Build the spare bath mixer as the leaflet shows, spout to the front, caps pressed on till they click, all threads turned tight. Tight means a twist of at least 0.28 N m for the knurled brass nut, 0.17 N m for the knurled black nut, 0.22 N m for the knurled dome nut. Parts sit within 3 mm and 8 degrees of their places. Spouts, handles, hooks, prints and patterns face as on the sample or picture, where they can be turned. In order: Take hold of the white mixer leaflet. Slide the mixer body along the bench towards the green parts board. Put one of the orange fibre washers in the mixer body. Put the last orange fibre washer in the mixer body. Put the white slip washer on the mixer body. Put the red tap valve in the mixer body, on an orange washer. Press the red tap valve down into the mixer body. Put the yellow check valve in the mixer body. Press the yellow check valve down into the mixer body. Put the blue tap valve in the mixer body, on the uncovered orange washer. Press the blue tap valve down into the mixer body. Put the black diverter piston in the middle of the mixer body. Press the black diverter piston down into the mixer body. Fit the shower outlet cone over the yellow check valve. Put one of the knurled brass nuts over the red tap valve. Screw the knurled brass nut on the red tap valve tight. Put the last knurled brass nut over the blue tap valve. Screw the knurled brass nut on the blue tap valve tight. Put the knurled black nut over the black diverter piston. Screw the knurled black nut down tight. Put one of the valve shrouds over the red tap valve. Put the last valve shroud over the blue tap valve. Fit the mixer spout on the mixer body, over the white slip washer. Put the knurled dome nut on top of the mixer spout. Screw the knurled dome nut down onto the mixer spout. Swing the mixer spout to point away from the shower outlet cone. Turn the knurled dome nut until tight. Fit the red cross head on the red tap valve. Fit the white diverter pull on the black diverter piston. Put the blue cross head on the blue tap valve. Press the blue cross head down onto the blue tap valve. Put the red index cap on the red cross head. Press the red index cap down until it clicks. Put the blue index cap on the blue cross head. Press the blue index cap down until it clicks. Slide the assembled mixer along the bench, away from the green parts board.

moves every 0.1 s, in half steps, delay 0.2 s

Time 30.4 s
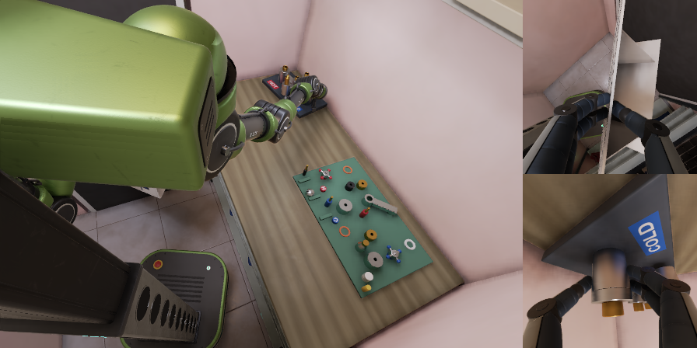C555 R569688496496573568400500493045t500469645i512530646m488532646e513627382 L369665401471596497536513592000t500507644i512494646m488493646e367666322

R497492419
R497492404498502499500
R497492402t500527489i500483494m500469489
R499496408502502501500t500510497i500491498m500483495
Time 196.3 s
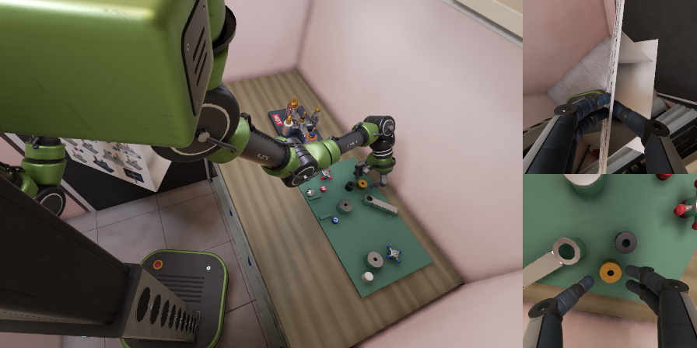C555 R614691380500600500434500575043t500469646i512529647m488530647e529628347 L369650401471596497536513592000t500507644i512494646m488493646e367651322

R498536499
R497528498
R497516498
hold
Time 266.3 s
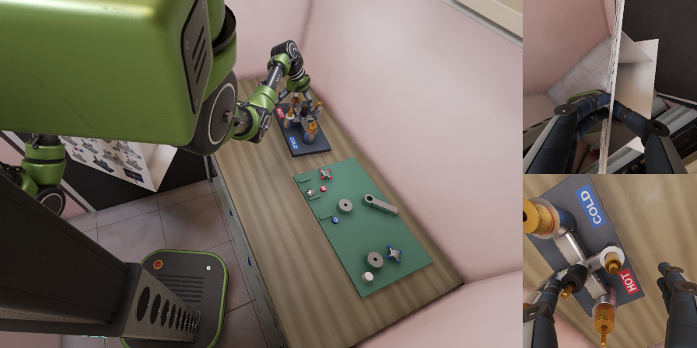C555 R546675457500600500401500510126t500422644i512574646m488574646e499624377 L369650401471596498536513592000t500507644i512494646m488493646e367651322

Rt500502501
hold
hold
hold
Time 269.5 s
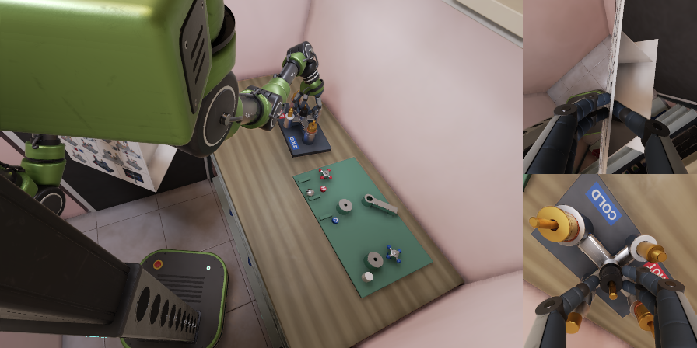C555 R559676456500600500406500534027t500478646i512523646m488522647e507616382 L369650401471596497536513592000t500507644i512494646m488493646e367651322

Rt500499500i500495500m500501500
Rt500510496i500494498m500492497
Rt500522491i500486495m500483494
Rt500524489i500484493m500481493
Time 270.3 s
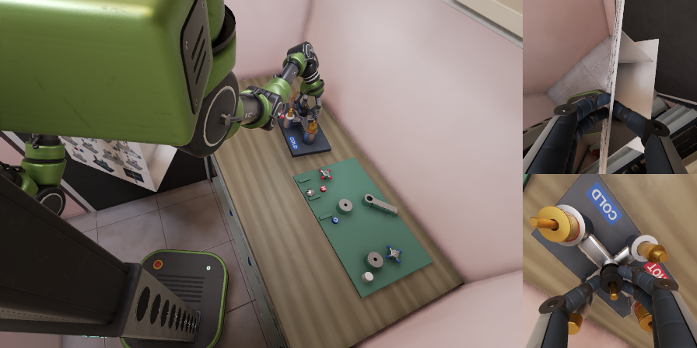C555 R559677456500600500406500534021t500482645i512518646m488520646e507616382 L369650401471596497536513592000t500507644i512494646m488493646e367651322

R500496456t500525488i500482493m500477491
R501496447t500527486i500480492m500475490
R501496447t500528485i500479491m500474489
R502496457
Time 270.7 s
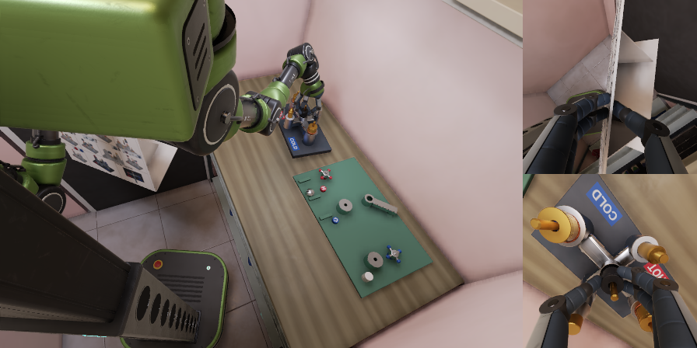C555 R559677453500600501406500534020t500482644i512518646m488521646e506619379 L369650401471596497536513592000t500507644i512494646m488493646e367651322

R501496471m500473489
hold
hold
hold
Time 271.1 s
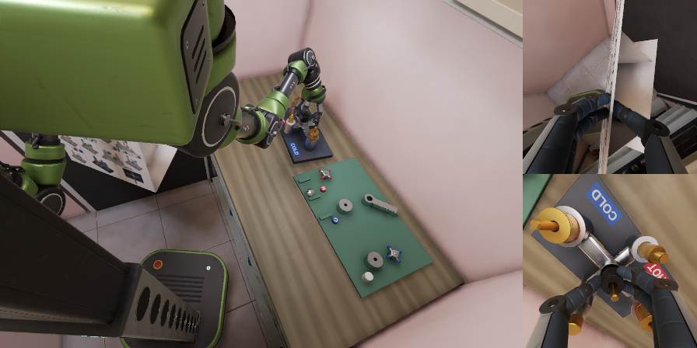C555 R559677446500600501406499534020t500483644i512518646m488521646e505625374 L369650401471596497536513592000t500507644i512494646m488493646e367651322

hold
hold
R498496496498516499500
R498496499498530499500
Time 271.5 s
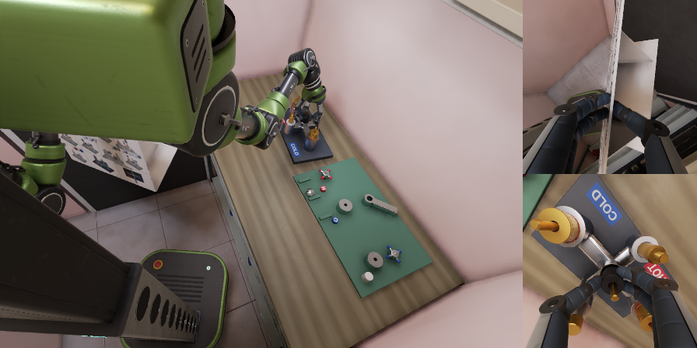C555 R559677446500600500406500534019t500483644i512518646m488521646e505625374 L369650401471596497536513592000t500507644i512494646m488493646e367651322

R497496500498542499500
R498496499500546500500t500525488i500481492m500475490
R498496499500548500500t500520491i500485494m500479492
R500496500500548500500
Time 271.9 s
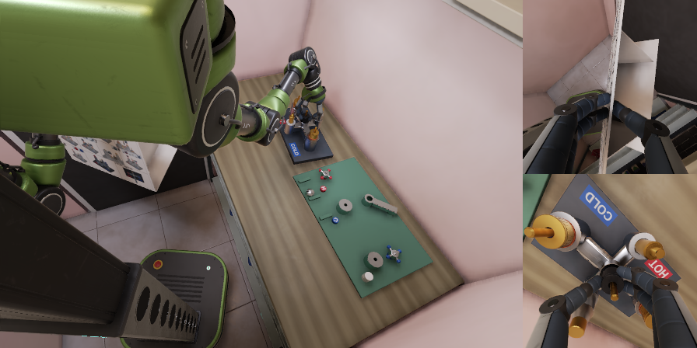C555 R559677446500600500411500546019t500483644i512518646m488521646e506623376 L369650401471596498536513592000t500507644i512494646m488493646e367651322

R500494500498548499500t500523489i500482493m500476491
R498496499500548497500t500526487i500480491m500474489
R500496497500548497500t500528486i500479491m500473489
R501494498501548498500
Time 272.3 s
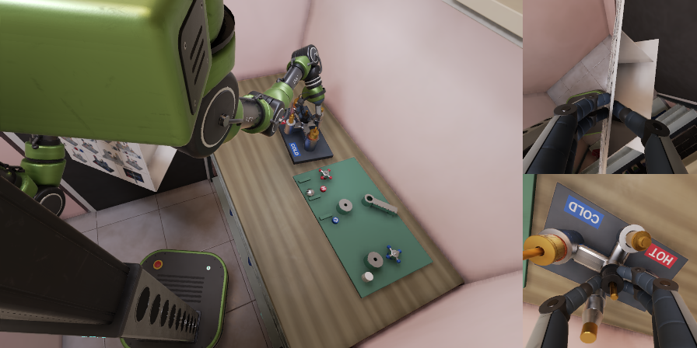C555 R559677446499600500427499568020t500482644i512518646m488521646e509617380 L369650401471596498536513592000t500507644i512494646m488493646e367651322

R501494498500548500500
R501494498500548500500
R501496498500548500500
R501496498500546500500
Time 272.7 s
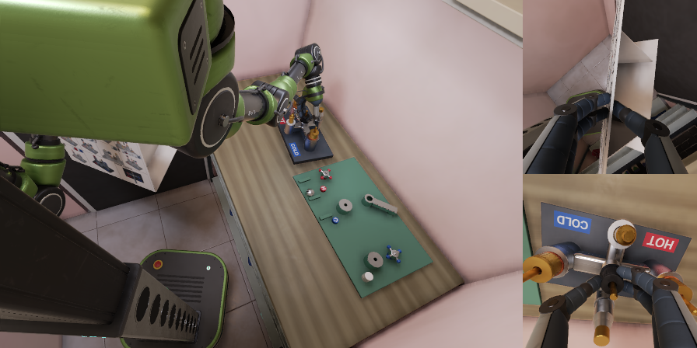C555 R559677446500600500448500585020t500482644i512518646m488520646e511611384 L369650401471596497536513592000t500507644i512494646m488493646e367651322

R501494498500534500500
hold
hold
hold
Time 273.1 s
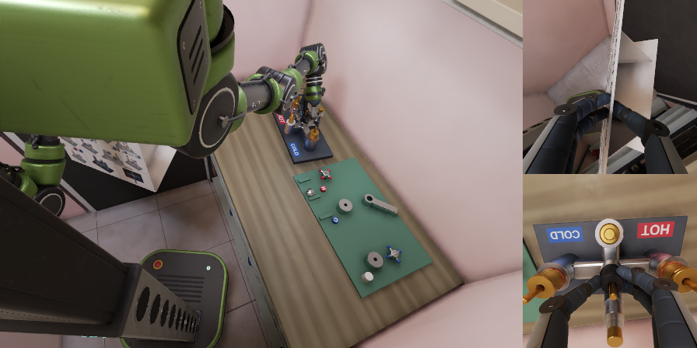C555 R558677446500600500472500596020t500482644i512518646m488520646e515603388 L369650401471596498536513592000t500507644i512494646m488493646e367651322

hold
R501496498t500515494i500489496m500486495
R498498499t500499500i500499500m500499500
Rt500499500i500501500m500501500
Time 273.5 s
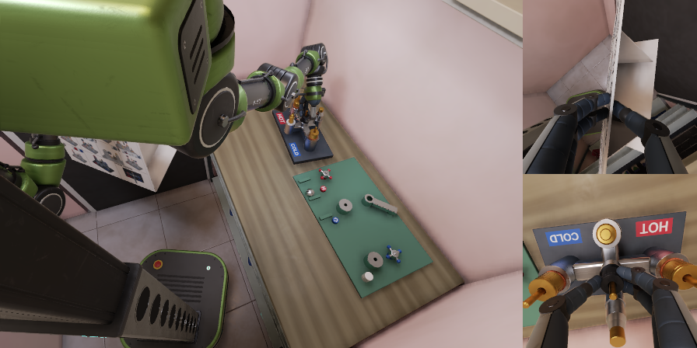C555 R558677446499600500474500597020t500482644i512518646m488520646e515603388 L369650401471596497536513592000t500507644i512494646m488493646e367651322

Rt500498500i500503500m500503500
Rt500498500i500504500m500504500
Rt500495500i500506500m500505500
Rt500494500i500506500m500503500
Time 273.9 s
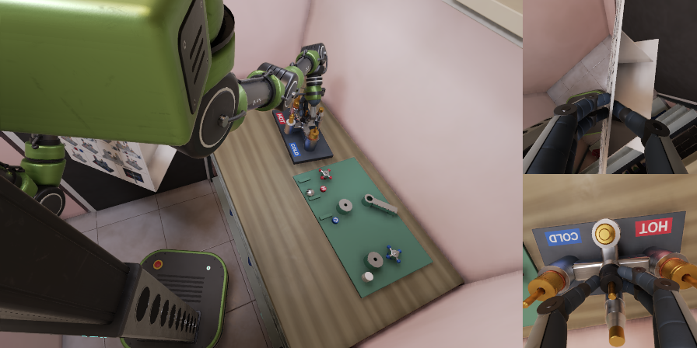C555 R559677447500600500474500597025t500479645i512519646m488522646e515602388 L369650401471596498536513592000t500507644i512494646m488493646e367651322

hold
hold
R496496495500494500500i500501501
R500496497500464500500t500505499i500497500m500496499
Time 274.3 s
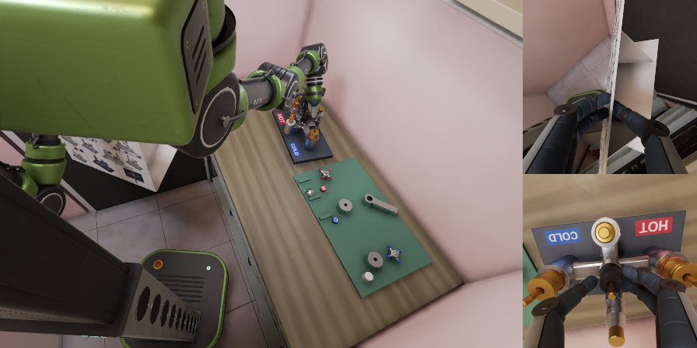C555 R559677447500600500474500597036t500473645i512526646m488526647e515602388 L369650401471596497536513592000t500507644i512494646m488493646e367651322

R502494497500428500500t500501500i500498500m500499500
R501494498500400500500t500505499i500496499m500495499
R501496496501390498500t500499501i500500501m500501500
R498496496501386498500i500501501
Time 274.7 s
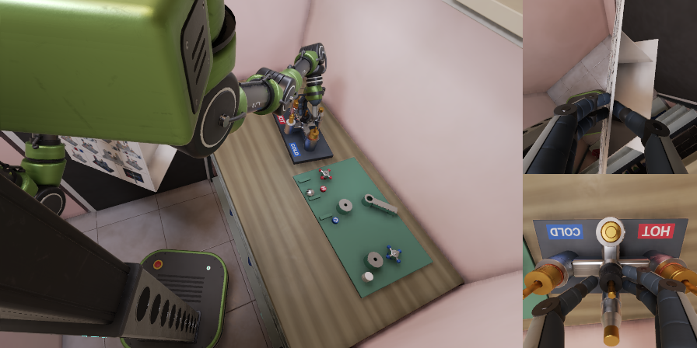C555 R559677447499600500459500591033t500475644i512525646m488524646e513607386 L369650401471596497536513592000t500507644i512494646m488493646e367651322

R498498496501386498500m500502501
R498498496500386500500
R500498497500392500500t500504500i500495499m500497500
R500498497501422498500t500505500i500494500m500495500
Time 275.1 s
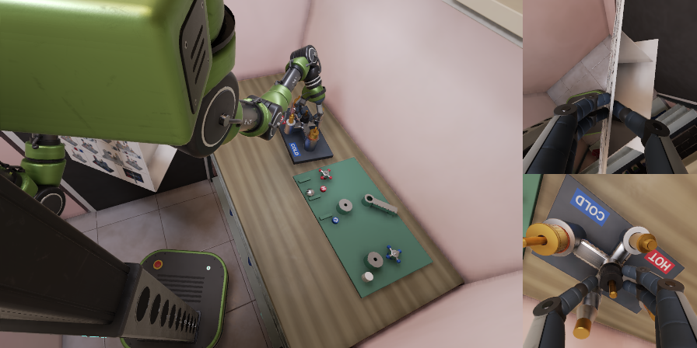C555 R559676447499600500412499548033t500474645i512525647m488525646e506622377 L369650401471596497536513592000t500507644i512494646m488493646e367651322

R500496497501458498500t500505500m500495500
Rt500505500i500495500m500495500
Rt500505500i500494500m500499500
Rt500505498i500495498m500496498
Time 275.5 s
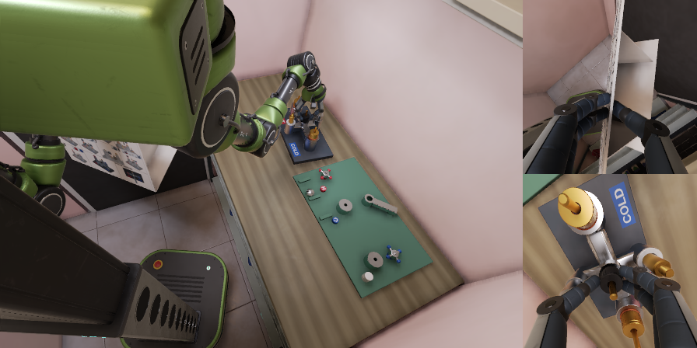C555 R559676447500600500400500501025t500479645i512520647m488521647e503629369 L369650401471596497536513592000t500507644i512494646m488493646e367651322

Rt500516493i500487495m500486495
Rt500522489i500482492m500481493
Rt500521490i500483493m500483494
Ri500483493m500483494
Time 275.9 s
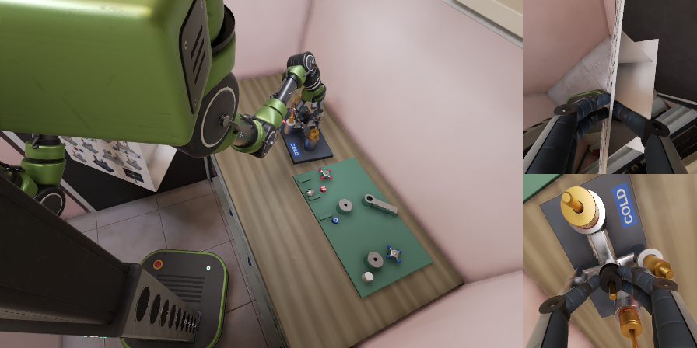C555 R559676447500600500400500500021t500481645i512518647m488520646e503629369 L369650401471596497536513592000t500507644i512494646m488493646e367651322

Rt500520491
hold
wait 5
R498496496500516500500
R496494495500532497500
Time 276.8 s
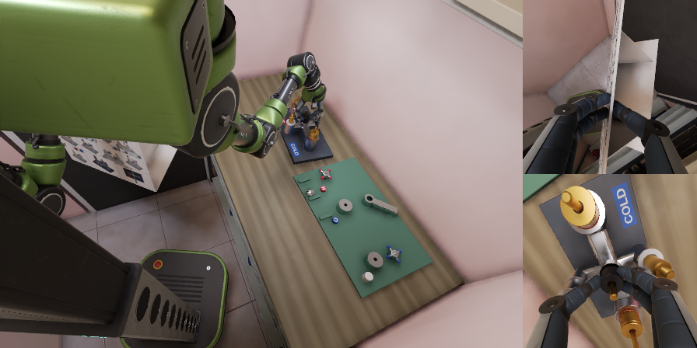C555 R559677447500600500400500500020t500482644i512518646m488520646e503629369 L369650401471596497536513592000t500507644i512494646m488493646e367651322

R496494495500546497500
R496494495500550497500t500521490i500481493m500481493
R498494496500550500500t500524489i500479492m500479492
R498494496500550500500t500526487i500478491m500478491
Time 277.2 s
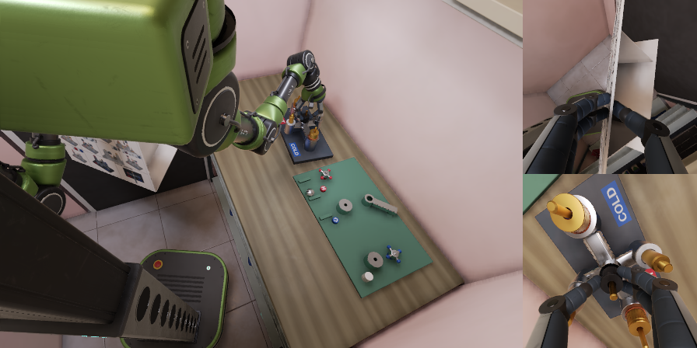C555 R559677447500600500401500517020t500482644i512518646m488520646e504628371 L369650401471596497536513592000t500507644i512494646m488493646e367651322

R498494496500550500500t500527486i500477490m500477490
R498494496500550500500t500528485i500476489m500476490
R498494496498550499500
R498494496498550499500
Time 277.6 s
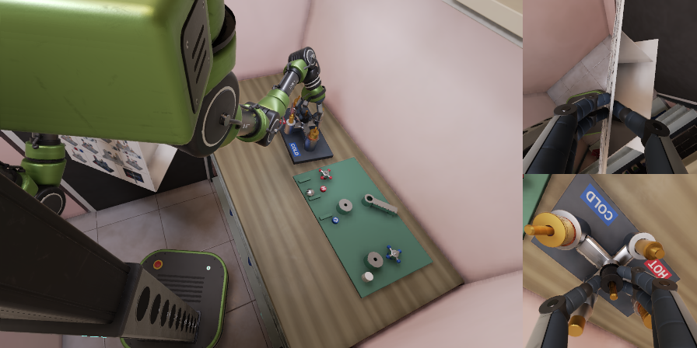C555 R559677446500600500411500545019t500482644i512518646m488519646e506624375 L369650401471596497536513592000t500507644i512494646m488493646e367651322

R498494496498550499500
R498494496500550500500
R498494496500552500500
R498494496500552500500
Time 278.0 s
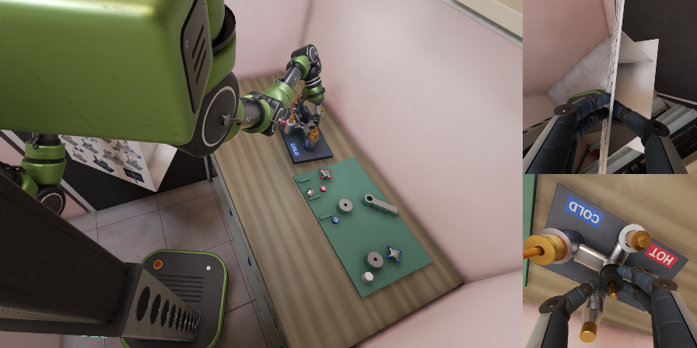C555 R559677446500600500429500571019t500482644i512518646m488519646e509617381 L369650401471596497536513592000t500507644i512494646m488493646e367651322

R498494496498550499500
R498494496498550499500
R498494496498550499500
R498494496500548500500
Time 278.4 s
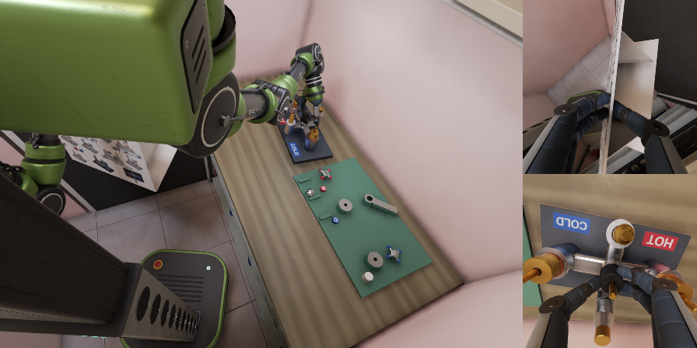C555 R559677446500600500450500587019t500482644i512518646m488519646e511611384 L369650401471596497536513592000t500507644i512494646m488493646e367651322

R498494496500534500500
hold
hold
hold
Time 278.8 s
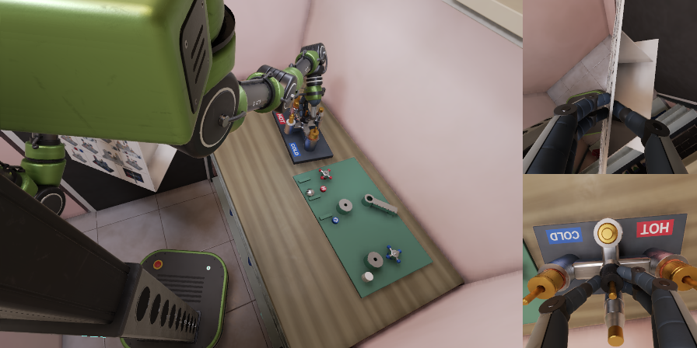C555 R559677446500600500473500596019t500482644i512518646m488519646e515604388 L369650401471596497536513592000t500507644i512494646m488493646e367651322

hold
Rt500515494i500487495m500487496
Rt500499500i500499500m500499500
R501494496t500499500i500501500m500501500
Rt500498500i500502500m500502500
Rt500497500i500503500m500503500
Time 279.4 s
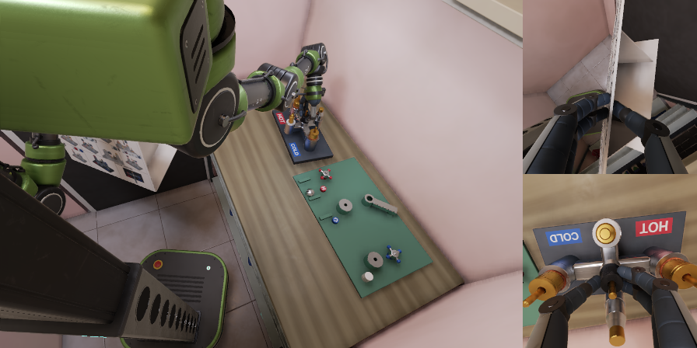C555 R559677446500600500474500597021t500481645i512519647m488520646e515603388 L369650401471596497536513592000t500507644i512494646m488493646e367651322

R498496496t500495500i500505500m500505500
Rt500495501i500505500m500504500
Rm500502500
Ri500501500
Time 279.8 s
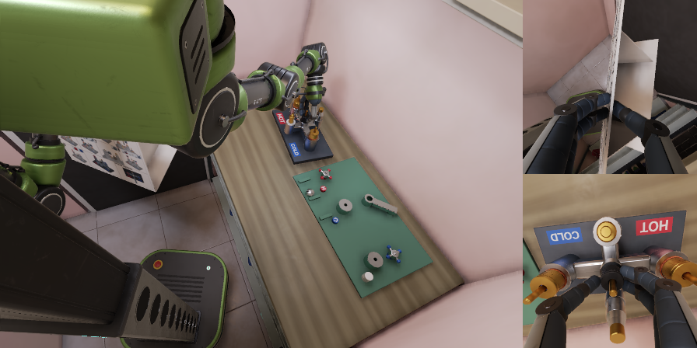C555 R559676446500600499474500597029t500477645i512523647m488524647e515602388 L369650401471596497536513592000t500507644i512494646m488493646e367651322

Rt500498500
R498496496501482498500t500499500i500499500m500499500
R500496497501446498500
R500496497503414500500
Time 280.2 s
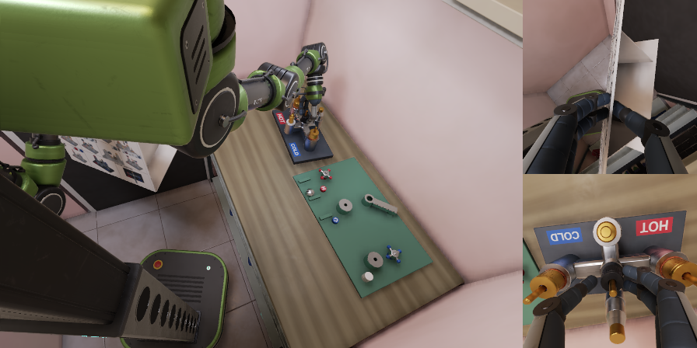C555 R559676446500600499473500596035t500474646i512526647m488526647e515602388 L369650401471596497536513592000t500507644i512494646m488493646e367651322

R500496497501394498500
R501496496501388498500
R499496494500386500500
R498498496500386500500
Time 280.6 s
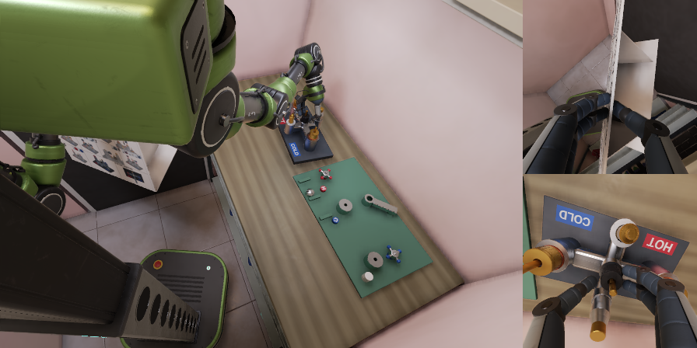C555 R559676447500600501433499574035t500473646i512525647m488525647e510614382 L369650401471596497536513592000t500507644i512494646m488493646e367651322

R498498496500386500500
R500498497501406498500t500505500i500494500m500495500
R500498497501440498500
Rt500505500i500494500m500495500
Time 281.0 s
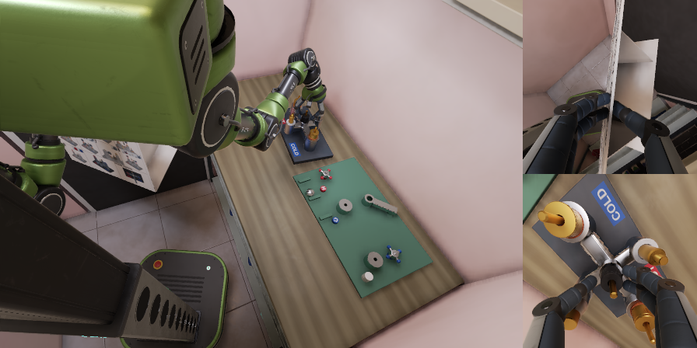C555 R559676446499600500402499518034t500474646i512525647m488525647e505626373 L369650401471596497536513592000t500507644i512494646m488493646e367651322

R500498497t500505500i500494500m500500499
Rt500505500i500494500m500501500
Rt500505498i500495498m500494498
Rt500515493i500487494m500484495
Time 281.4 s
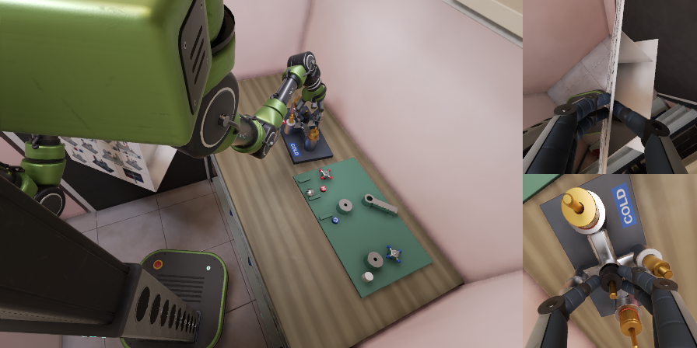C555 R559676447500600501400500500024t500479646i512519648m488522647e503630369 L369650401471596497536513592000t500507644i512494646m488493646e367651322

Rt500521490i500482492m500480493
hold
Rm500481493
hold
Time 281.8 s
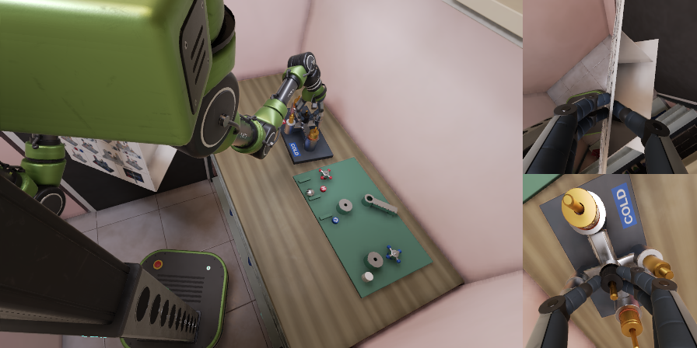C555 R559676446500600501400500500020t500482644i512517646m488521646e503630369 L369650401471596497536513592000t500507644i512494646m488493646e367651322

hold
R498496499500516497500
R497498500500532497500
R497498500500546497500
R497498500498550499500t500522490i500481492m500478492
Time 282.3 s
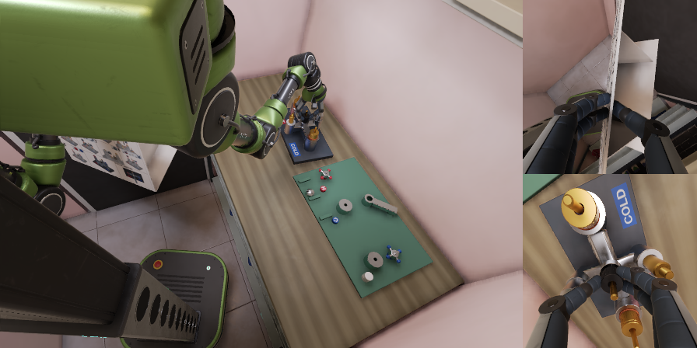C555 R559676446500600501400500501020t500482644i512517646m488521646e504629369 L369650401471596497536513592000t500507644i512494646m488493646e367651322

R497498500498550499500t500525488i500479491m500476491
R498498499498550499500t500527486i500477490m500474490
R498498499500552500500
R500498500500550500500
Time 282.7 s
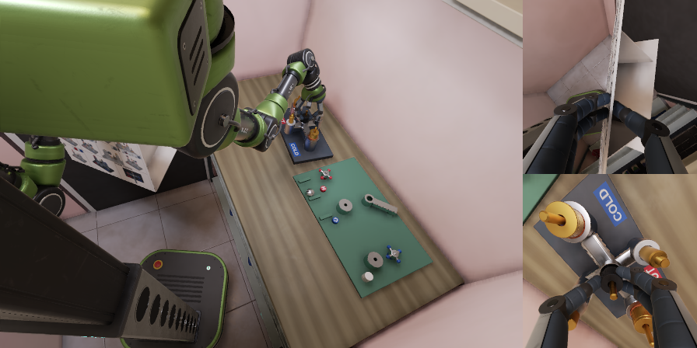C555 R559676446500600500405500531019t500482644i512517646m488520646e505625374 L369650401471596498536513592000t500507644i512494646m488493646e367651322

R500496500500542500500
R500496500500530497500
R500498500501524498500
R500496500501520498500
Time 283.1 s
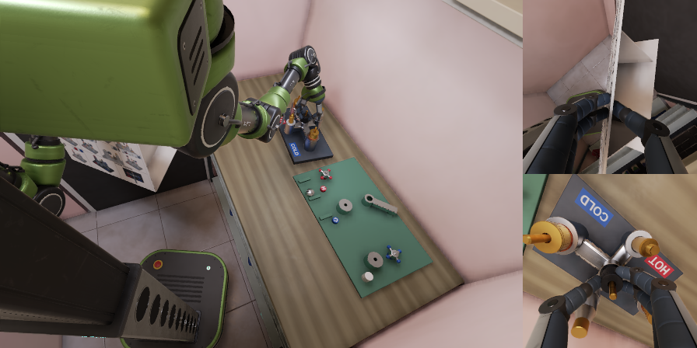C555 R559676446500600500415500552019t500482644i512516646m488520646e507621377 L369650401471596498536513592000t500507644i512494646m488493646e367651322

R502496501500520500500
R500498497500496500500
hold
hold
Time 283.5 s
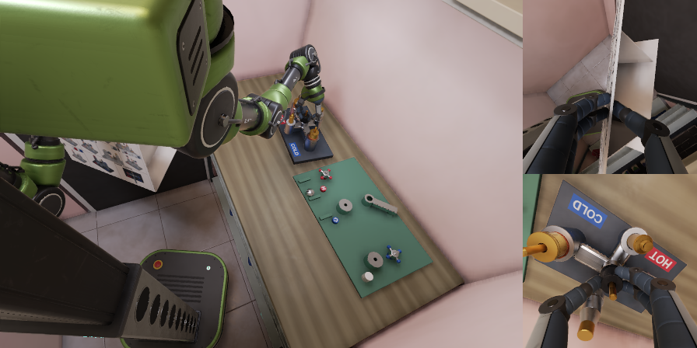C555 R559676446500600500421500562019t500482644i512515646m488521646e507619379 L369650401471596498536513592000t500507644i512494646m488493646e367651322

hold
R498498499
R498498499500504500500i500480491m500473489
R500500500500514500500
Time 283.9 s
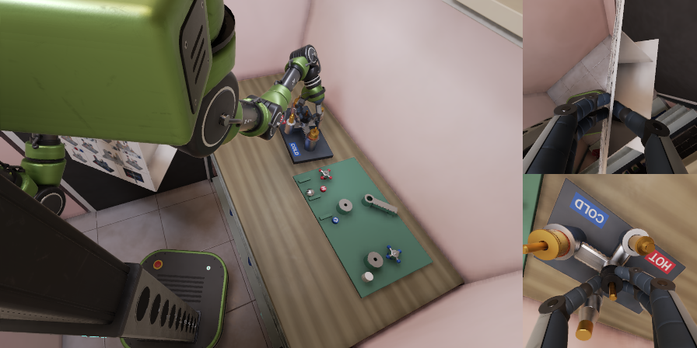C555 R559676446500600500419500558019t500482644i512515646m488521646e507620378 L369650401471596497536513592000t500507644i512494646m488493646e367651322

R500500500500522500500
R500500500500528500500
R503500500501528498500
hold
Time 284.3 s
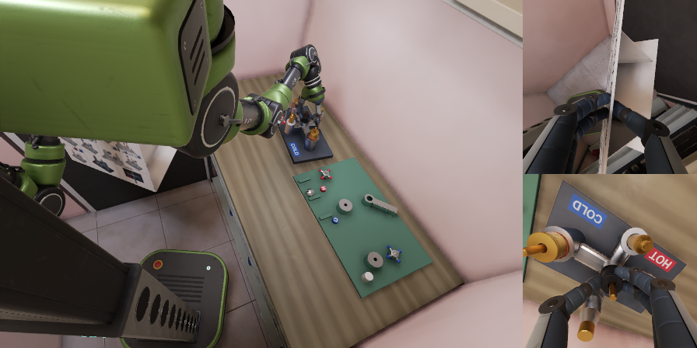C555 R559676446500600500423500564018t500482644i512515646m488521646e508618380 L369650401471596498536513592000t500507644i512494646m488493646e367651322

R500500500500498500500
hold
hold
hold
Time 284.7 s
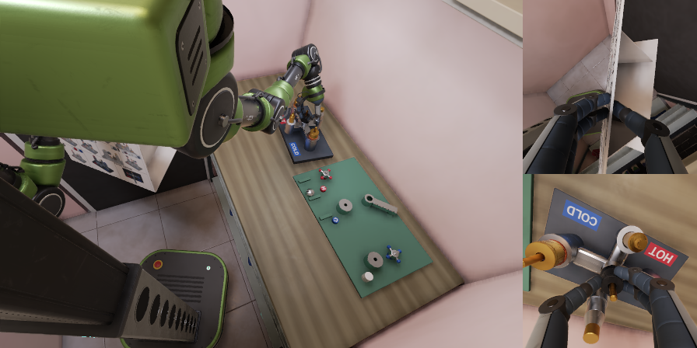C555 R559676446500600500428500570018t500482644i512514646m488521646e509617381 L369650401471596498536513592000t500507644i512494646m488493646e367651322

hold
Rt500523489i500484493m500476491
Rt500510496i500493497m500490497
Rt500499500i500501500m500501500
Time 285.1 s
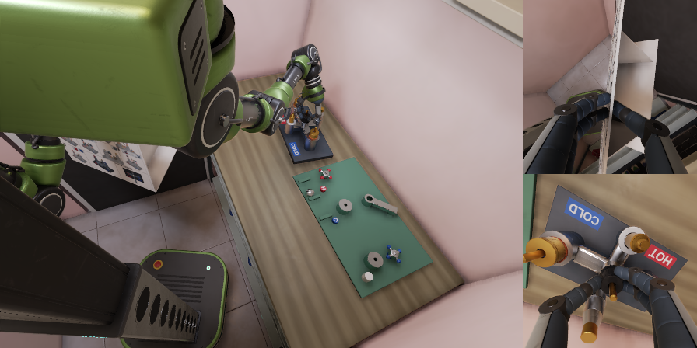C555 R559676446500600500426500567018t500482644i512514646m488521646e508617380 L369650401471596498536513592000t500507644i512494646m488493646e367651322

Rt500498500i500502500m500502500
Rt500498500i500503500m500503500
R500498497t500497500i500504500m500503500
R500498497t500495501i500510501m500504500
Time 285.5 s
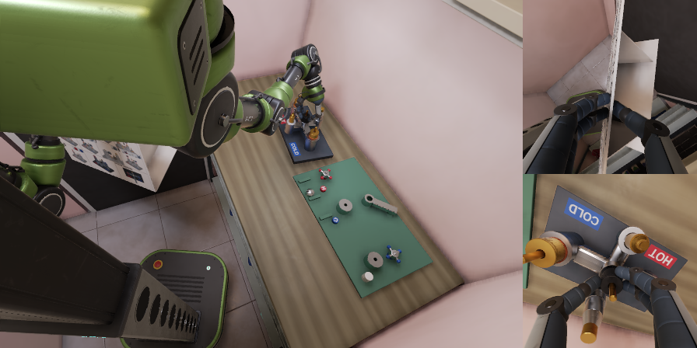C555 R559676446500600500426500567023t500479644i512516646m488523647e508617380 L369650401471596498536513592000t500507644i512494646m488493646e367651322

Rt500495501i500511501m500502500
Ri500507501
Ri500502500m500499500
R497496498
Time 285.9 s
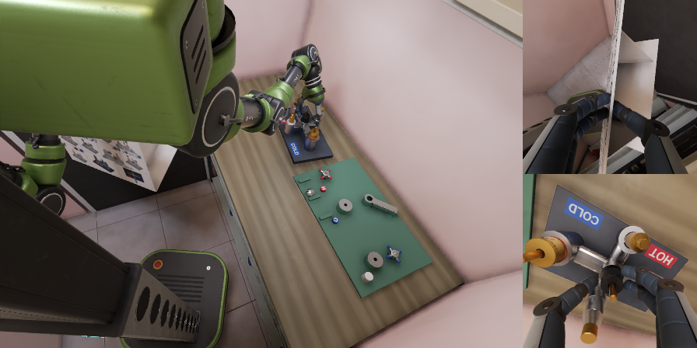C555 R559677446500600500426500567034t500475645i512525647m488527647e508617380 L369650401471596497536513592000t500507644i512494646m488493646e367651322

R497474498
R500444497t500497500i500502500m500502500
R509420487t500488500i500511500m500511500
R524416473
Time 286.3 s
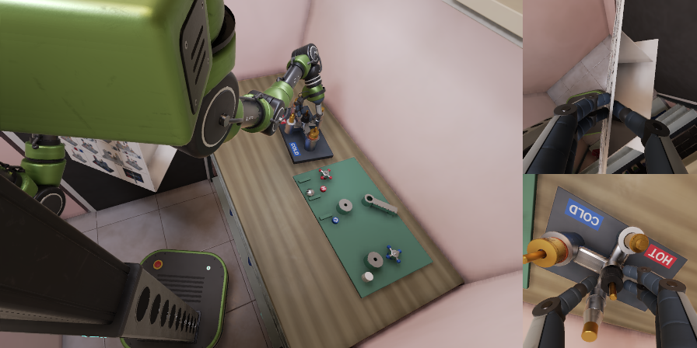C555 R559675446500600500426500567035t500474645i512526647m488526647e508618380 L369650401471596497536513592000t500507644i512494646m488493646e367651322

R555436441
R584464410
R604490383
R612502369500498500500
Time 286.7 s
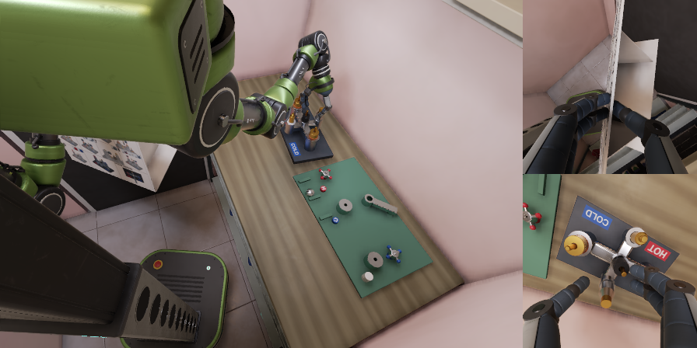C555 R564663441500600500426500567057t500463645i512536647m488536647e510619378 L369650401471596497536513592000t500507644i512494646m488493646e367651322

R608508361
R601510356
R592514352
R584516349
